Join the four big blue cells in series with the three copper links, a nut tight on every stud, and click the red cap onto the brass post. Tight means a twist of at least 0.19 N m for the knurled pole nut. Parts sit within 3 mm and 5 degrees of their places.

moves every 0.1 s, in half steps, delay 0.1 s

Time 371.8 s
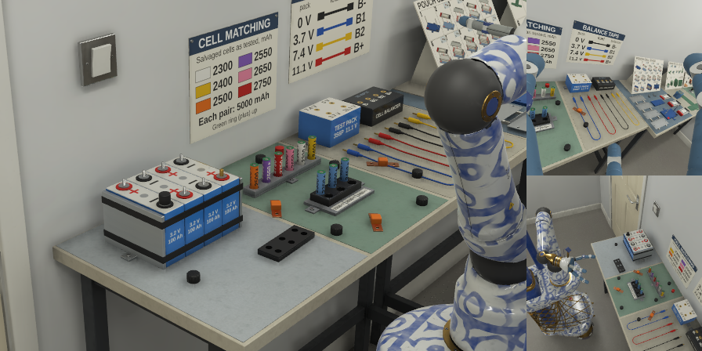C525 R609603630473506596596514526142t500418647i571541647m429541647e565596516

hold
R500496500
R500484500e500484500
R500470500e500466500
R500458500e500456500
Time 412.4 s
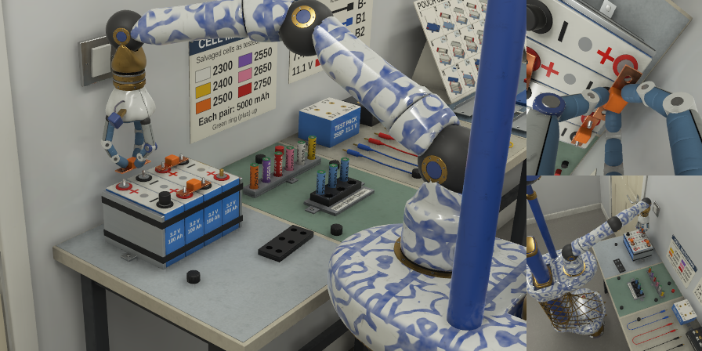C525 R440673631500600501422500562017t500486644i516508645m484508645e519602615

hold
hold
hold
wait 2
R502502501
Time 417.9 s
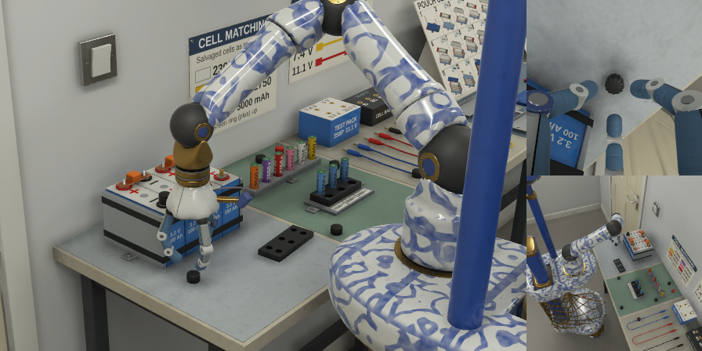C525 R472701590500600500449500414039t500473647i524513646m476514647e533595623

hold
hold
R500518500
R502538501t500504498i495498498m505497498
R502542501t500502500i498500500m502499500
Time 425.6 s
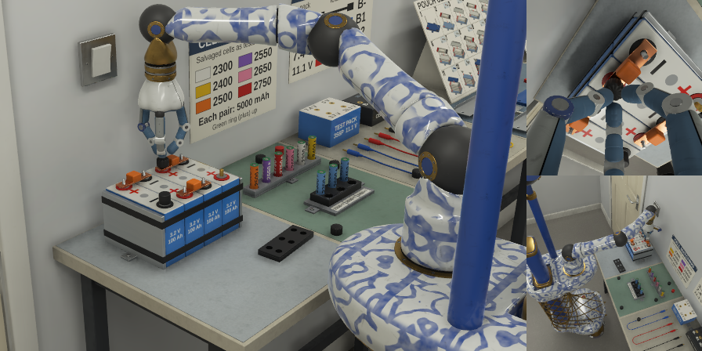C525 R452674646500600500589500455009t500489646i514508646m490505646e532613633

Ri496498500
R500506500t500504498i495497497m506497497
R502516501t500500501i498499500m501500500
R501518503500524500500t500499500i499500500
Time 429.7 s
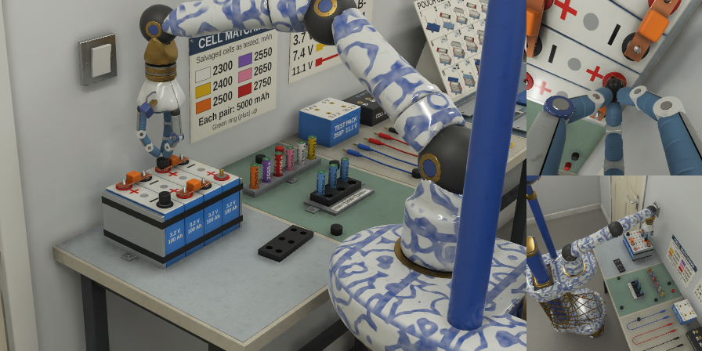C525 R452674646500600500418500557006t500489647i510506647m490505647e530600625

R500500500500392500500e506516516
R500500500500390500500
R500500500500390500500
R501500498500390500500
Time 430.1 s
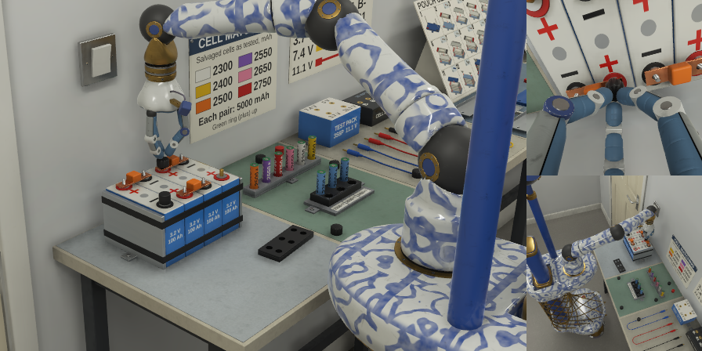C525 R452674646500600500402500478006t500489647i510506647m490505647e531603628

R501502498500390500500e503518514
R500500500500390500500
R500500500500390500500
R500500500501390498500e504518509
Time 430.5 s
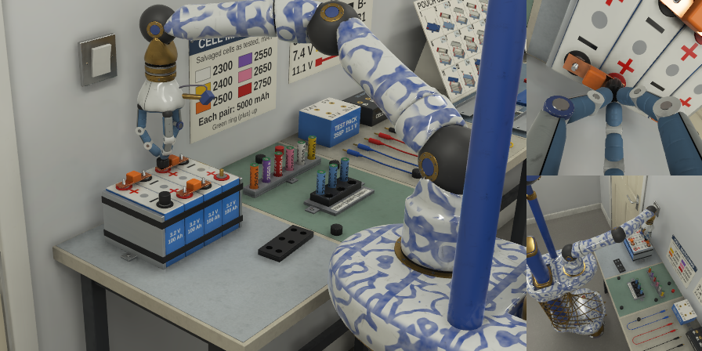C525 R452674646500600500459500409006t500489647i510506647m490505647e532607630

R500500500502390501500
R500500500500390500500
R500500500500390500500
R500500500500390500500e502516508
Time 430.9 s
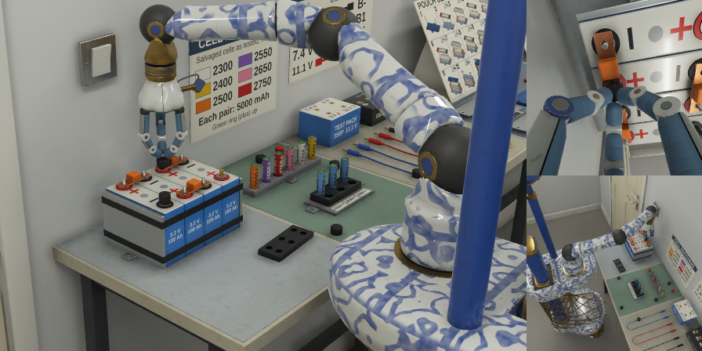C525 R452674646500600500530500404006t500489647i510506647m490505647e532610632

R502500501502390501500
R500506500502416501500
R499516497500458500500
R498518499500514500500
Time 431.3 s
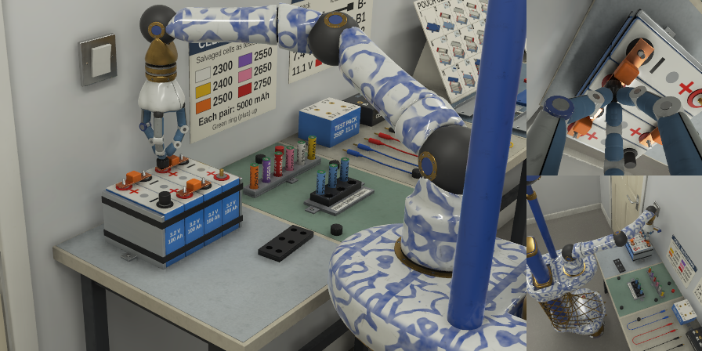C525 R452675646500600500588500453006t500489647i510506647m490505647e533613634

R500512500500568500500i500499500e500502500
R500512500500600500500e498498499
R499512502498612499500e496494495
R500512500498614499500e497490493
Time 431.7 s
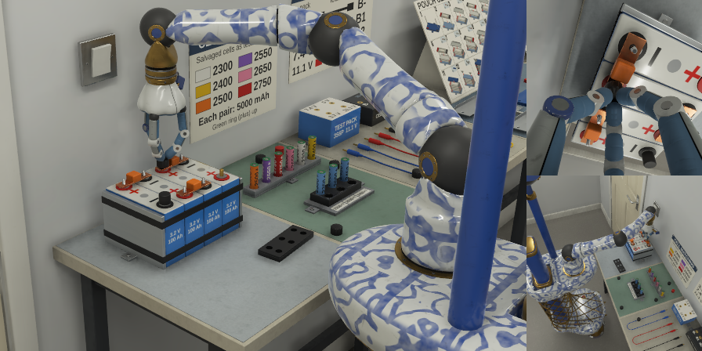C525 R452675646500600501555501416005t500489647i510506646m491505646e532611633

R500512500498614499500e499492494
R501512503500612500500
R501512503498612499500
R499512502498612499500
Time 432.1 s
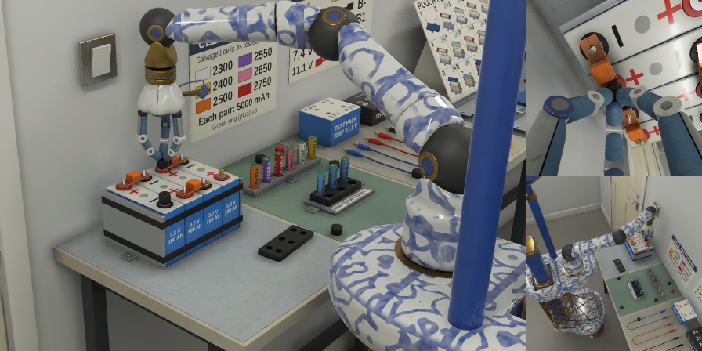C525 R452675646500600501475500403005t500490646i509506646m491506646e532608631

R500512500500612500500m500500501e497490493
R502512501500614500500
R501512503498614499500
R502512501498614499500t500499501m499500501
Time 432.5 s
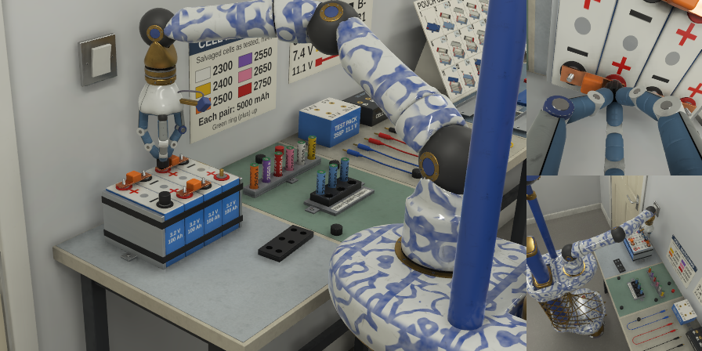C525 R452675646500600500412500452005t500490646i509505646m492506646e531605628

R502512501500614500500i499500501e496490491
R502512501500612500500m498499501e497492493
R502512501498612499500t500498501
R502512501498614499500
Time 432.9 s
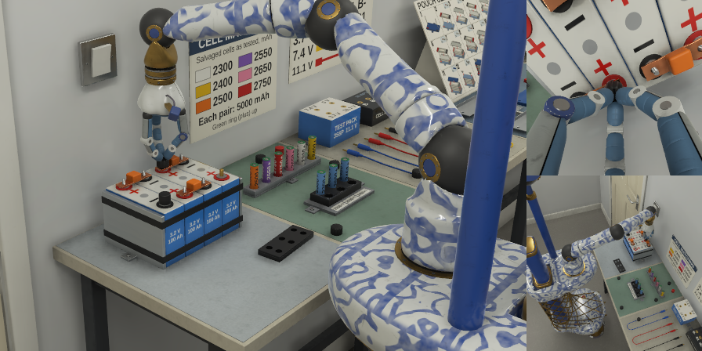C525 R452675646500600501402500522004t500490646i509505647m492506647e530603627

R502512501500614500500
R502512501500614500500t500498501
R502512501498612499500e495494490
R502512501498612499500t500497501m498499501e494496491
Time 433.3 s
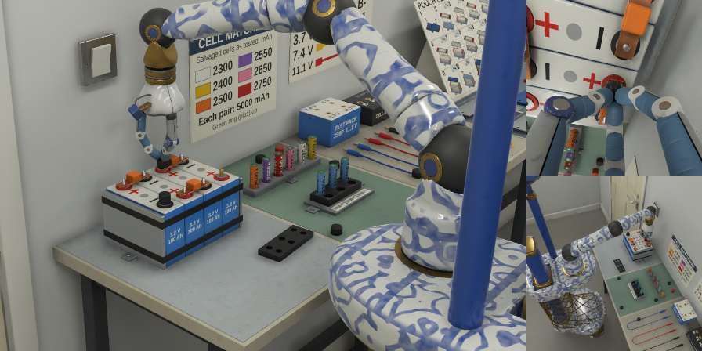C525 R452675646499600500460499592004t500490646i509505647m491506647e529599622

R502512501498612499500m497499501e493494486
R502512501500588500500i500502501m497499501e493494488
R501512498501544498500
hold
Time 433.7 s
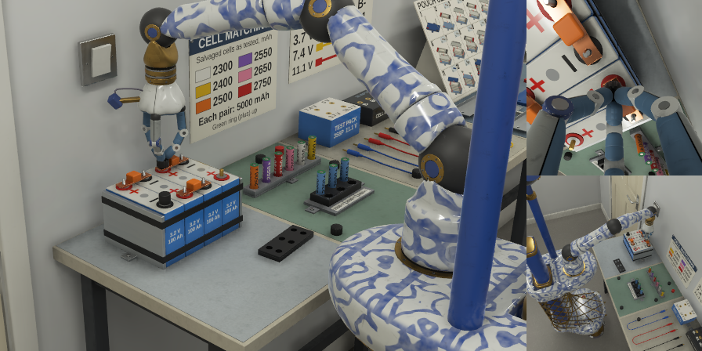C525 R452675646499600500526500596004t500489646i509504647m491505646e528597620

R501512498498504499500
Rm497499501
Ri501503500
R501506498
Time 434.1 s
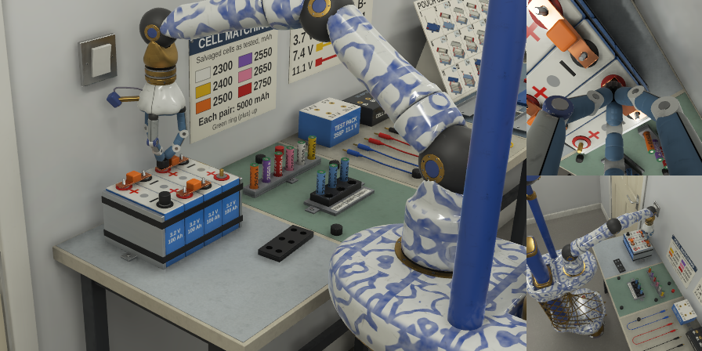C525 R452675646499600500529500596004t500489646i509504646m491505646e528597620

R501494498m496499501
R500490500500476500500i501502501
R502492501500432500500t500500501i500499500m499501500
R502496501500402500500t500502500m502501500
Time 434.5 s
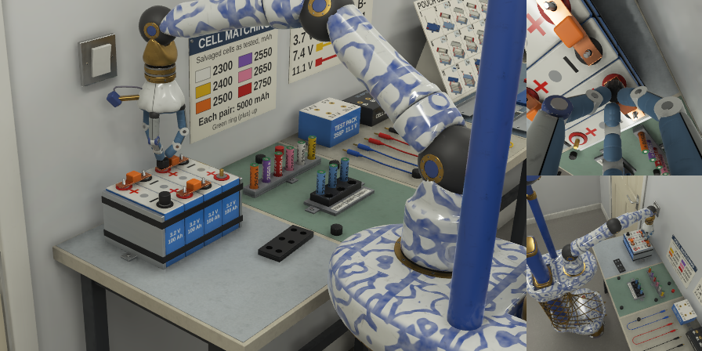C525 R452674646500600500515500599009t500487647i510507647m488504647e528597620

R500498500500392500500t500502499e507514519
R500500500500390500500
R500500500500392500500
R500500500500392500500
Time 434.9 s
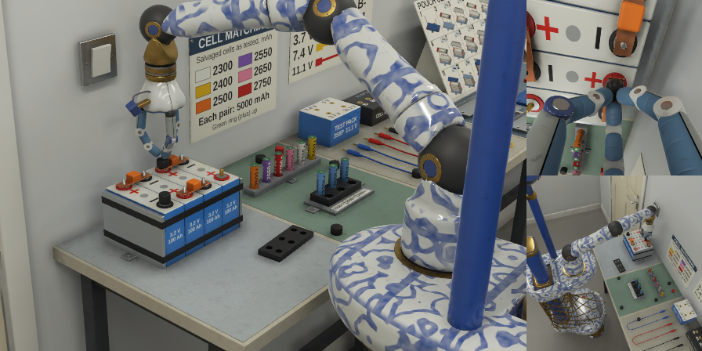C525 R452674646500600500431500573006t500489647i510506647m490505647e530600624

R501500498501390498500e506516516
R500500500501390498500
R499500502500390500500
R500502500500390500500
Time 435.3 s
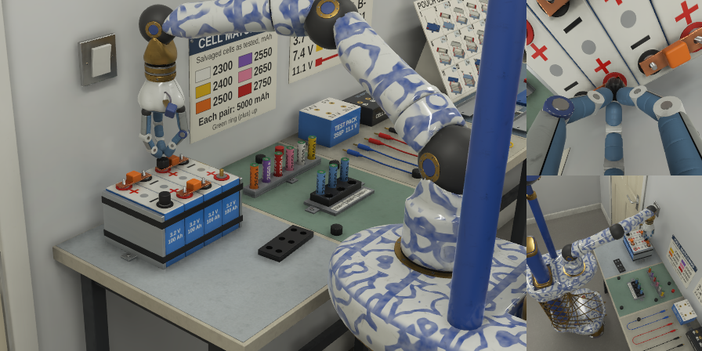C525 R452674646500600500400500509006t500489647i510506647m490505647e530602626

R501500498500390500500
R500500500500390500500e505518515
R500500500500390500500
R500500500500390500500
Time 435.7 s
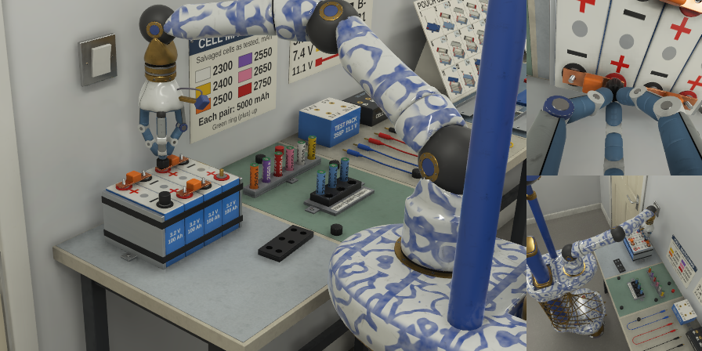C525 R452674646500600500433500426006t500489647i510506647m490505647e532606630

R501500498500390500500
R500500500500390500500e502518511
R500500500502390501500
R500500500502390501500
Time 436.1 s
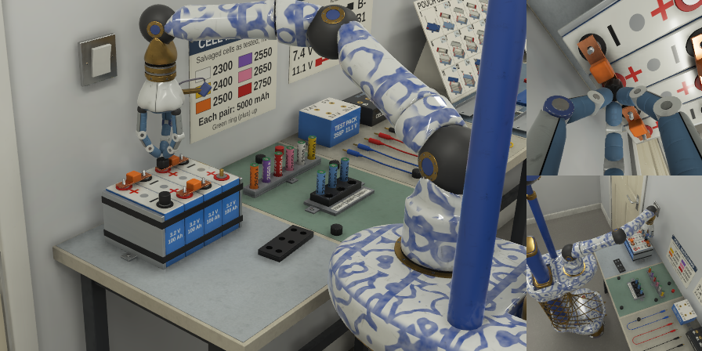C525 R452674646500600500499500400006t500489647i510506647m490505647e532608631

R500500500501390498500e500518507
R500500500501392498500
R502500501500392500500
R503506499500414500500
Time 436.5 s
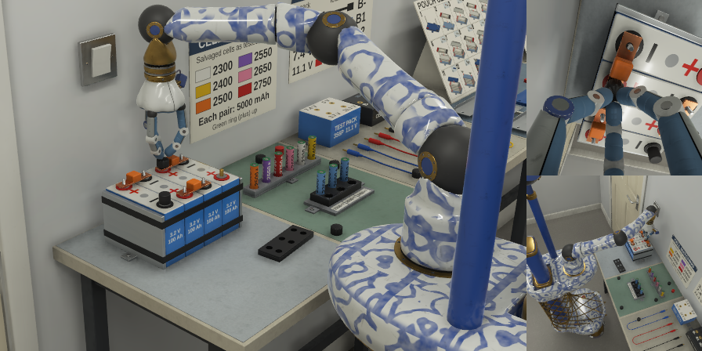C525 R452674646500600500579500439006t500489647i510506647m490505647e532612633

R500516500500458500500
R497518501500514500500
R500512500500568500500e502502501
R499512502500600500500e503498499
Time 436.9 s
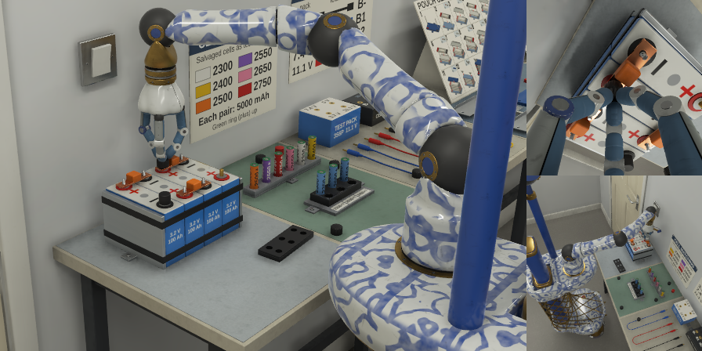C525 R452676646500600500582500443005t500489646i510505646m491505646e532612633

R499512502500610500500e500492496
R499512502500612500500m499500500e499490494
R501512503500614500500e499490494
R501512503498614499500i499500501e497490493
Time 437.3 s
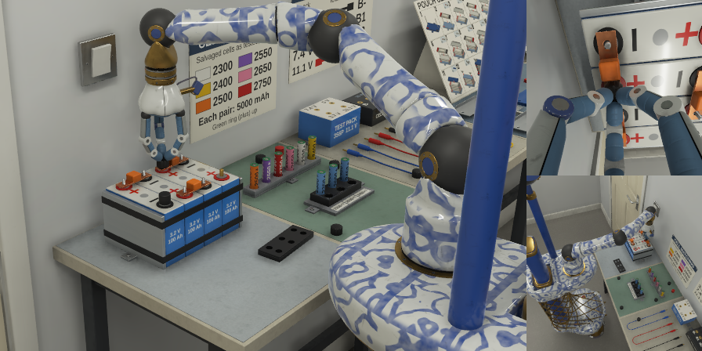C525 R452676646499600500517500401005t500490646i510505646m491505646e532610632

R501510503498614499500t500499501i499500501e495490492
R499510502500612500500e495490492
R499510502500612500500t500498501m499500501
R499512502500612500500
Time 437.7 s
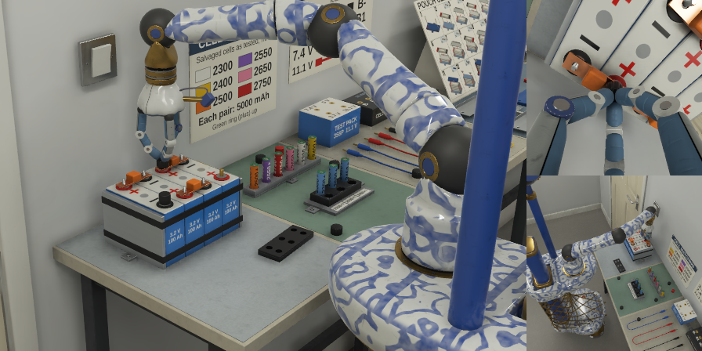C525 R452676646500600500439500421004t500491646i509505646m491505646e532607631

R499512502500614500500i500501501
R501510503498614499500t500497501m499500501
R501510503498612499500e495494492
R501512503500612500500e497494493
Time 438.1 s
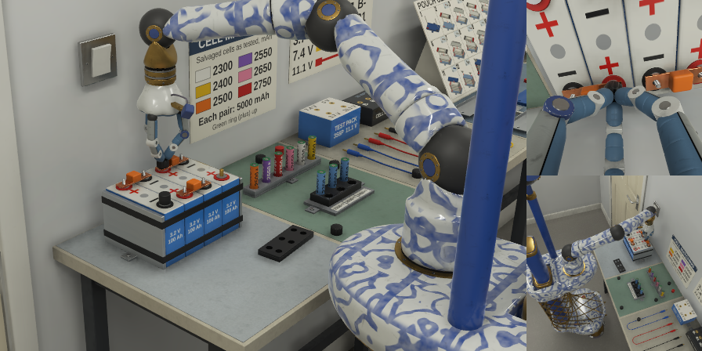C525 R452676646500600500400500491004t500490646i509504646m491505646e531604627

R502512501500614500500i501502501e496490491
R502510501500614500500t500497502
R502510501498614499500i501503501
R502510501498612499500
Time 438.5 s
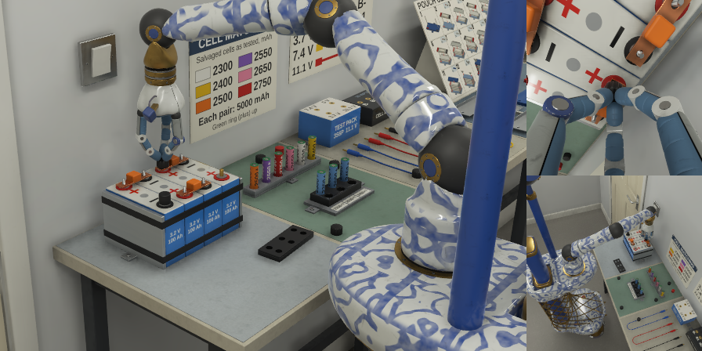C525 R452676646500600500434500575004t500490646i509505646m491506646e529600624

R502510501500612500500
R502510501500614500500m498499501e495492490
R502510501500612500500
R502510501498588499500t500496502
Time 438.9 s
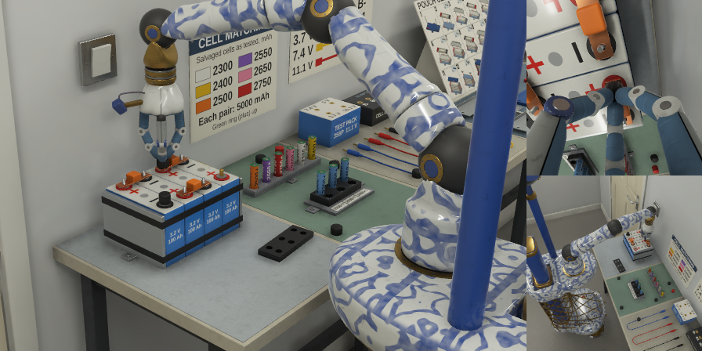C525 R452676646500600500510500600004t500490646i509505646m492506646e528598621

R500510500498546499500i500503501m497499501
Rt500496502
Rm496499502
hold
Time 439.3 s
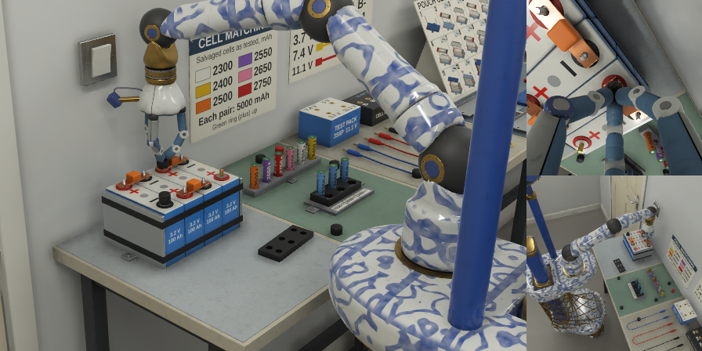C525 R452676646500600500529500596004t500490646i509505646m492505646e528597620

R502504501t500495502
R500494500i501503502
R500490500500476500500
R500492500502432501500t500501500i501499500m499500500
R502498501502402501500t500503499i500498499m502501499
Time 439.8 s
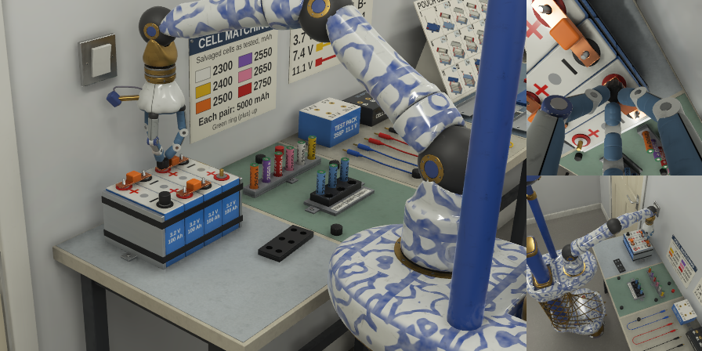C525 R452675646500600500522500598010t500486648i510508648m489504648e528597620

R500500500500392500500e507514519
R500498500501390498500t500502499i500499499
R500500500501390498500
R500500500500390500500e507516519
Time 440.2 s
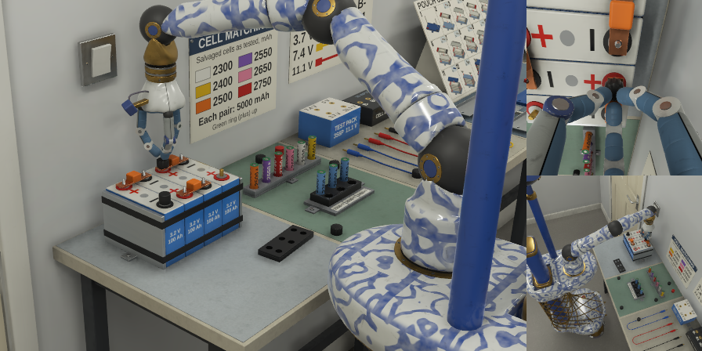C525 R452674646500600501439500579006t500489647i509506647m490505647e529600624

R500500500500392500500
R502500501500390500500
R501500498500390500500
R499500497501390498500e503518514
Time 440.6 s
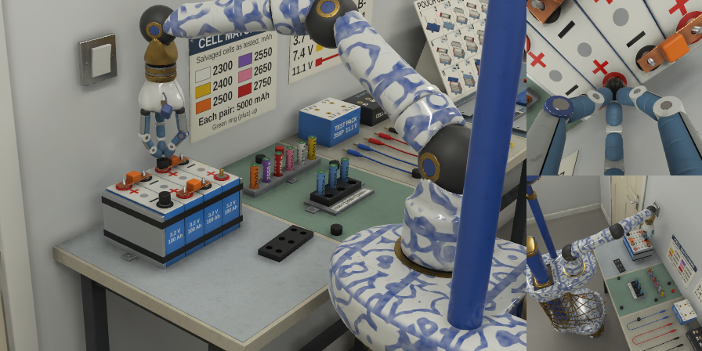C525 R452674646499600500400499509006t500489647i510506647m490506647e531602627

R500500500501390498500
R500500500500390500500
R500500500500390500500
R500500500500392500500e501518513
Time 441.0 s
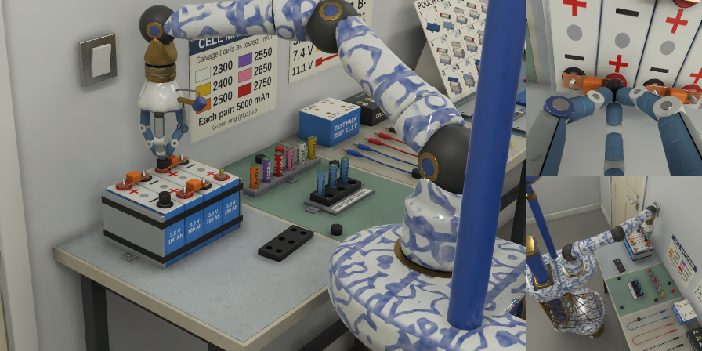C525 R452674646500600500419500441006t500489647i510506647m490506647e532605629

R500502500500392500500
R500500500500390500500
R501500498501390498500
R500500500503390499500e502516508
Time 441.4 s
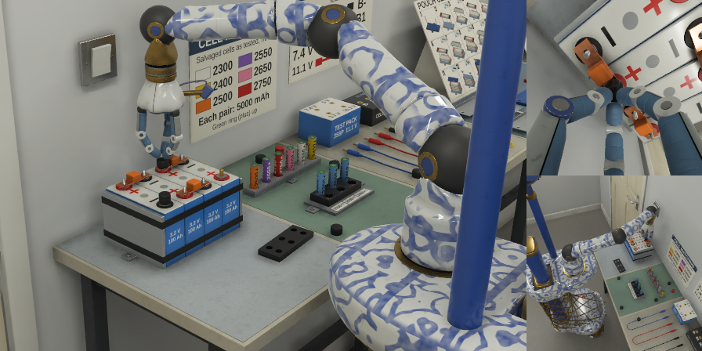C525 R452674646500600500499500400006t500489647i510506647m490506647e532609631

R500500500500390500500
R500500500500390500500
R500498500500390500500e502514508
R500506500500414500500
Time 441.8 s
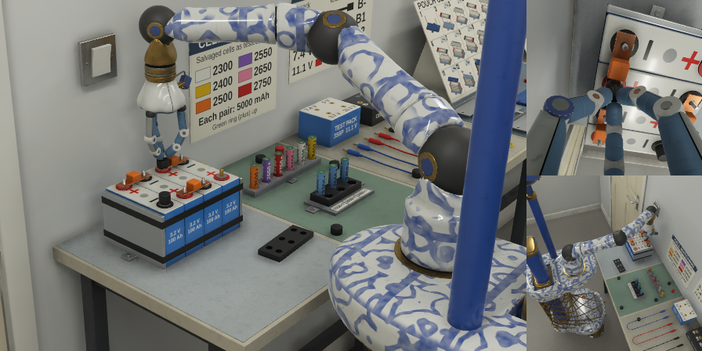C525 R452674646500600500565500424006t500489647i510506647m490506647e532611633

R502518501500458500500
R500518500500514500500
R500512500500568500500
R500512500500602500500e499494497
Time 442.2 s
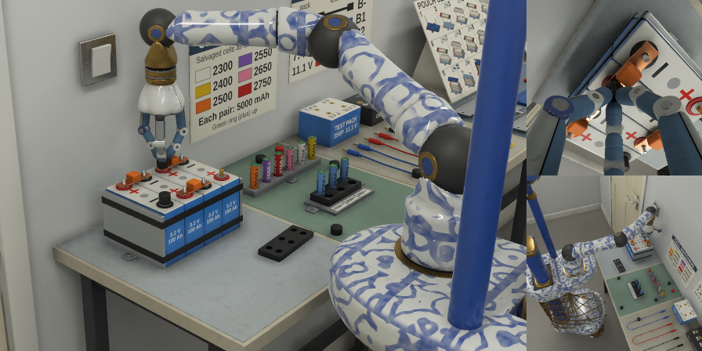C525 R452676646500600500583500444005t500488647i510504646m491505646e532612633

R499510502500612500500t500501499i499501501e499494497
R499510502500612500500e499492494
R499510502500614500500i499502501e497488493
R499510502500614500500t500501499m498500501e497488493
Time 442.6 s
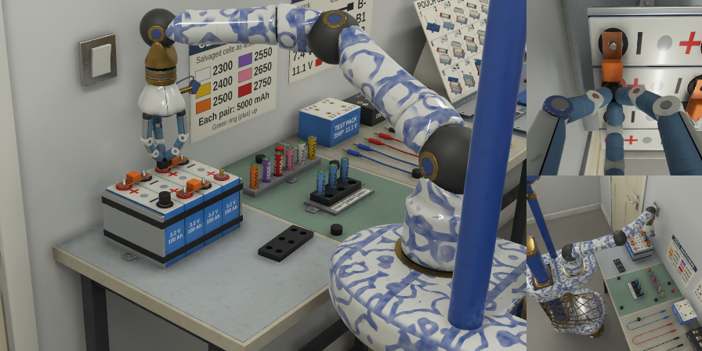C525 R452676646500600500526500404005t500489647i509504646m492506646e532611633

R499510502500612500500e497490493
R499510502500612500500t500501500i500502501
R499510502498614499500
R499510502498614499500
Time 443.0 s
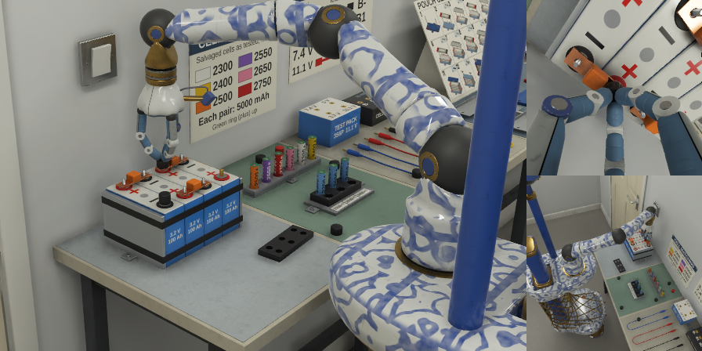C525 R452676646500600500438500421005t500489646i509505646m491506646e532607630

R499510502500612500500i500502501
R499510502500612500500e498490492
R501510503500612500500i500503501m498499501e497492493
R501510503500612500500e496490491
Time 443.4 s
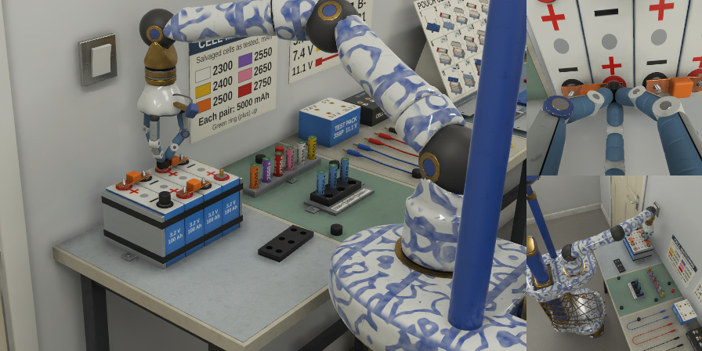C525 R452676646500600500400500492005t500489646i509505646m491506646e531604627

R501510503500614500500i500503502m497498502e495488490
R501510503500614500500e494488487
R501512503498614499500e493490486
R501512503498614499500i501503501e493490486
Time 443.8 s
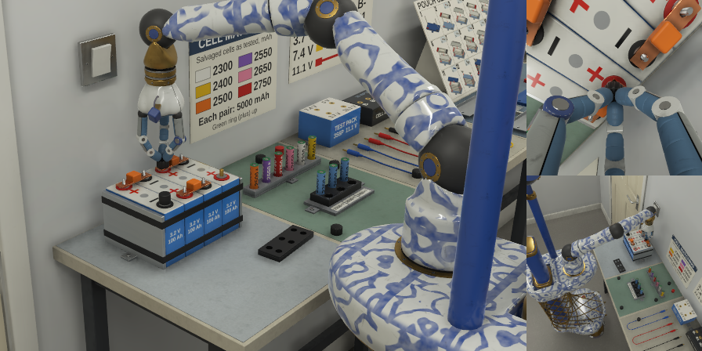C525 R452676646500600500420499559004t500489647i509505647m492506647e530601625

R502512501500612500500m496498501e494490487
R502512501500612500500e494490487
R502512501498612499500t500499500i501504501e493492486
R502510501498588499500
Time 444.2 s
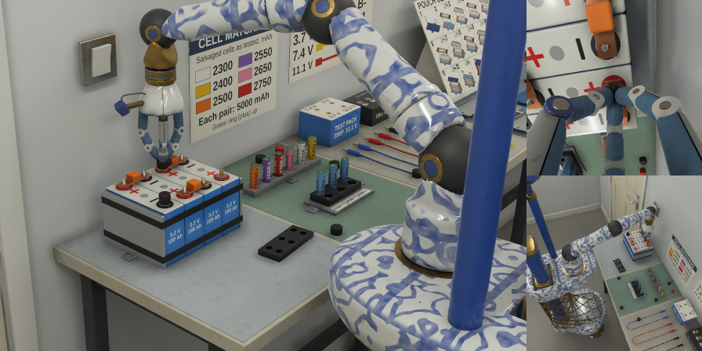C525 R452676646499600500489500599004t500490646i509505647m492505646e529599622

R502510501500546500500m495499502
Rt500499501
hold
Ri501504502
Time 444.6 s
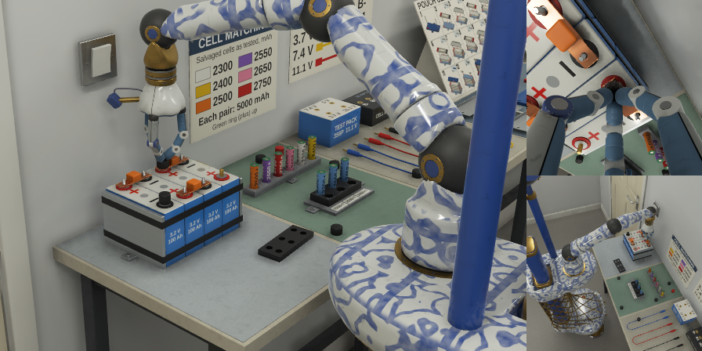C525 R452676646499600500529500596004t500490646i509506646m492505646e528597620

R500506500t500492501i507507502m488503502
R500496500t500485501i514510501m482506501
R502490501499478497500t500485501i515511501m482508501
R502492501500438500500t500494500i509504500m491506500
R500498500500410500500t500501499i501498499m502502499
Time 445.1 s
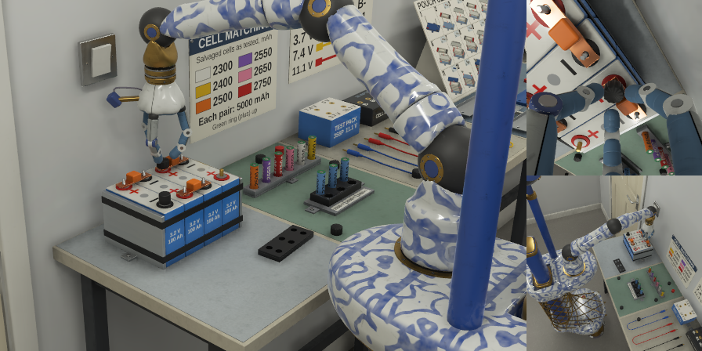C525 R452675646500600500522500598031t500477647i519514647m478509647e528597620

R500500500500400500500i498496499m506500499e508512517
R500500500500398500500
R500500500500398500500i498499500
R500498500500398500500
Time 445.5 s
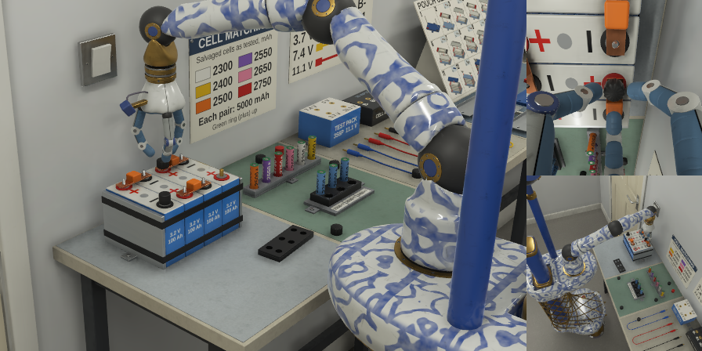C525 R452675646500600500445500583029t500478646i520512646m480511646e530600624

R500500500500396500500e506516516
R500500500500396500500
R500500500500398500500
R501500498501398498500e504516512
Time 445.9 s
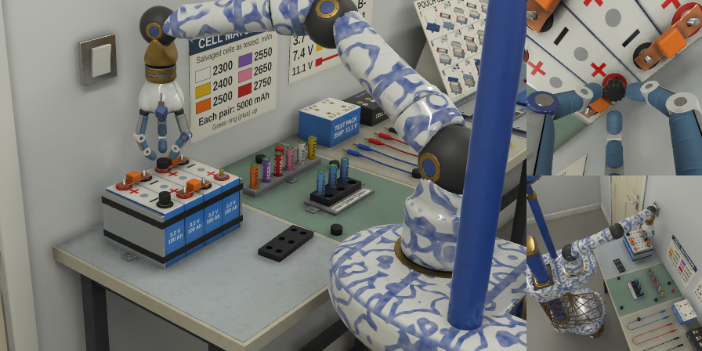C525 R452675646500600500402500521028t500478646i519511647m481511646e531603627

R500500500501398498500
R500500500500398500500
R500502500500398500500
R500500500500398500500e507514512
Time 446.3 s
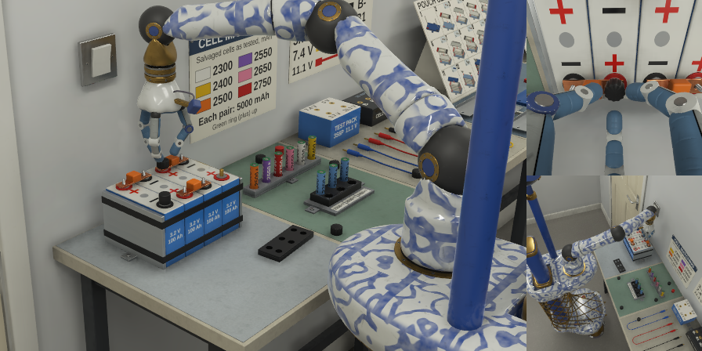C525 R452675646500600500411500455028t500478646i519511647m481511646e531605629

R500500500500398500500
R502500501500398500500
R500500500502398501500e504514509
R501500498502398501500
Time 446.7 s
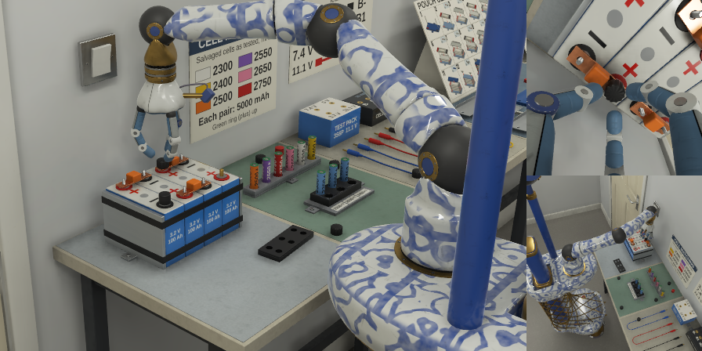C525 R452675646500600500467500406028t500478646i519511647m481511646e532608631

R501500498500398500500
R500506500501420498500
R500518500500462500500
R500518500500490500500e502514508
